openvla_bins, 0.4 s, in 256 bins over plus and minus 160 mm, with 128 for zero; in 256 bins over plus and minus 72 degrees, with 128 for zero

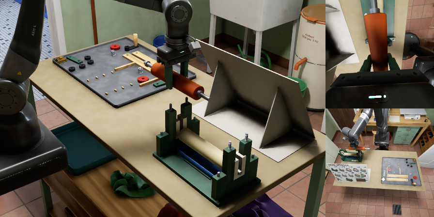R 41 -79 1403, 1 86 51, -79 32 -52, 43. Base. Camera 890, -1 -86 -51

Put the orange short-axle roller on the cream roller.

172 158 75 128 128 128 78 128 128 128
